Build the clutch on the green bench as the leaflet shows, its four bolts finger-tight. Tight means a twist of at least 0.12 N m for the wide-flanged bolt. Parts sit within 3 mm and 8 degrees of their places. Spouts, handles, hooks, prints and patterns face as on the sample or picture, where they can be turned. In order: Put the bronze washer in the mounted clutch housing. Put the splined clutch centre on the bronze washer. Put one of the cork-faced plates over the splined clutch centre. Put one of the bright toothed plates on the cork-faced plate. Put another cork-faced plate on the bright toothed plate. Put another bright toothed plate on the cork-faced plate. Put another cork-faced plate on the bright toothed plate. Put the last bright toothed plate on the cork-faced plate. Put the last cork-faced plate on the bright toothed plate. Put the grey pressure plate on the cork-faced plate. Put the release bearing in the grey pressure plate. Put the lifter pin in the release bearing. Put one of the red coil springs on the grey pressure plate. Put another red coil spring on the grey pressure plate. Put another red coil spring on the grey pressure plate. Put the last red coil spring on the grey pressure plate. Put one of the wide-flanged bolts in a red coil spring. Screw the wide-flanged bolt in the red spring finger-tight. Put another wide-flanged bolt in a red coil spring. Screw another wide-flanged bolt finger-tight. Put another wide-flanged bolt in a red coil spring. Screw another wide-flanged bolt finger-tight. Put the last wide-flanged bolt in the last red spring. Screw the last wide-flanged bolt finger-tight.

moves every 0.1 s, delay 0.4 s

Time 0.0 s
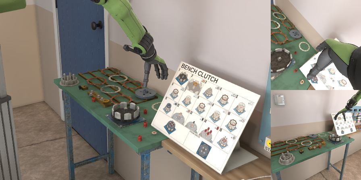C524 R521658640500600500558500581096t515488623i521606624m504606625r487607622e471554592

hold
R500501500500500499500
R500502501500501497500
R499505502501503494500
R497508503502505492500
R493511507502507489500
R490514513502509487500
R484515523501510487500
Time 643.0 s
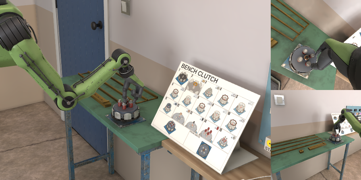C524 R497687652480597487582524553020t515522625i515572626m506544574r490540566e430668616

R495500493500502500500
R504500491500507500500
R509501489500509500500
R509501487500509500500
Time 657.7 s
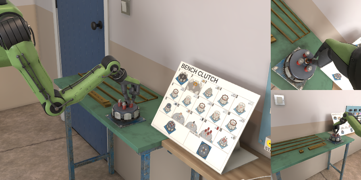C524 R497689656509599492574498567003t515534624i516559626m506544564r490542557e418673614

Rt501509499i500491498m500500502
Rt510514498i495486496r500500501
Rt513516497i493483494
Rt514510498i495489496
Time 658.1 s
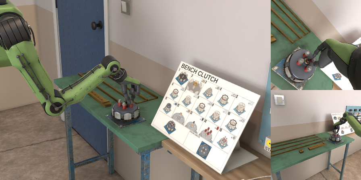C524 R497689656509599492574498567004t506533625i525560626m506544568r490541560e418673614

Rt514511497
Rt514512496i498489495m500500501
Rt513514495i498488494r500500501
Rt512516494i497487494
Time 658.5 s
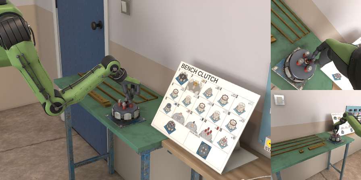C524 R497689656509599492574498567000t507539625i524553625m506544569r490541562e418673614

Ri497486493
Rt511518493i497485493
hold
Ri502484494
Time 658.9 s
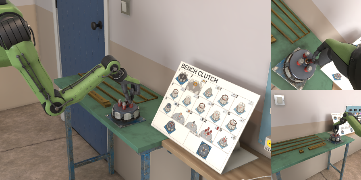C524 R497689656509599492574498567000t510537625i522554625m506544570r490541562e418673614

Rt505499500i500503501
Rt505496500i499506501
Rt504495500i499506500
Rt498497500i502503500
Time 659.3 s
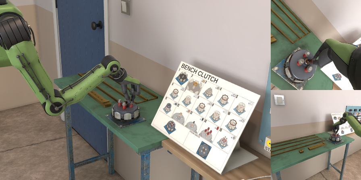C524 R497689656509599492574498567000t511536625i516556625m506544570r490541563e418673614

Rt492500500i507500500
Rt488504500i510497500
Rt490506500i509495500
Rt497508499i503493499
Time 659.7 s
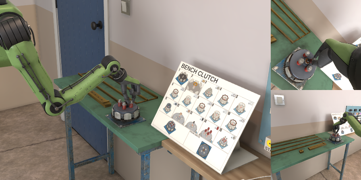C524 R497689656509599492574498567005t516532625i515561626m506544570r490541563e418673614

Rt507512498i497488497
Rt513516497i494484495
Rt515510498i495488496
Rt515510498
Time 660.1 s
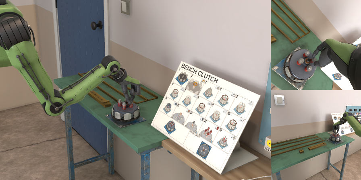C524 R497689656509599492574498567003t504534625i526559626m506544570r490541563e418673614

Rt515511497i496489495
Rt511514495
Rt509516494i497487494
Rt508517493i497486493
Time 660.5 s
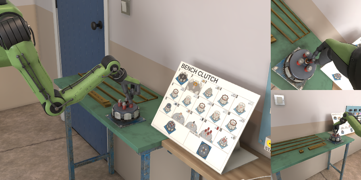C524 R497689656509599492574498567000t506539625i524553626m506544570r490541563e418673614

Rt508518493i498485493
hold
hold
Rt496496500i498503500
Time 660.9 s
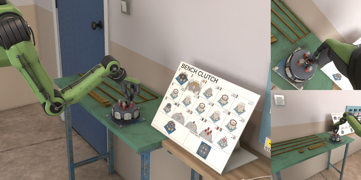C524 R497689656509599492574498567000t514536625i521555626m506544570r490541563e417673614

Rt495493500i497506500
Rt496491500i498508500
Rt495494500i500505500
Rt492498500i505502500
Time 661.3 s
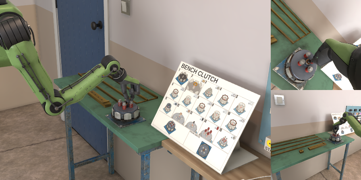C524 R497689656509599492574498567000t521540624i518555625m506544570r490541563e417673615

Rt489502500i509498500
Rt489505500i510495500
Rt494507500i506494500
Rt503510500i499490499
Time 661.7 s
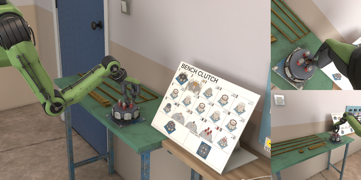C524 R497689656509599492574498567007t516532624i516562625m506544570r490541563e418673614

Rt511515498i495485496
Rt513516497i494483494
Rt514510498i495490496
hold
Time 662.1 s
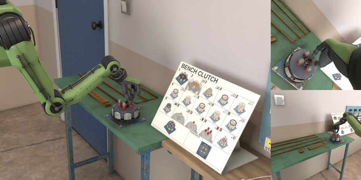C524 R497689656509599492574498567001t504535624i527558625m506544570r490541563e418673614

hold
Rt514511497
hold
Rt515513496
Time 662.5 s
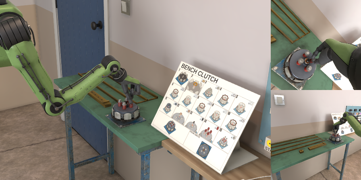C524 R497689656509599492574498567000t507540625i524553625m506544570r490541563e418673614

Ri498489495
hold
hold
Rt509513496i499489495
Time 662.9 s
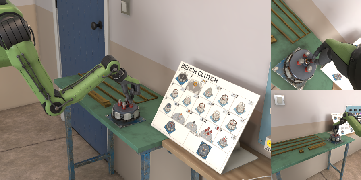C524 R497689656509599492574498567000t507538625i522554626m506544570r490541563e418673615

Rt504503499i501499498
Rt500495500i502506500
Ri502506501
Rt503495500i499506501
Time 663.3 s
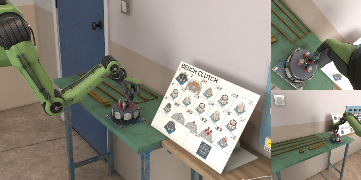C524 R497689656509599492574498567000t507538624i521554625m506544570r490541563e417673615

Rt506496500i496504500
Rt507497500i493503500
Rt499500500i501500500
Rt499500500i501500500m500500501r500500501
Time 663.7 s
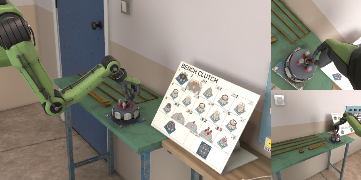C524 R497689656509599492574498567002t506535624i523559625m506544570r490541563e418673614

Rt502500500i497500500m500500504r500499503
Rt505499500i496501500r500499503
Rt504505500i497496500
Ri499495500
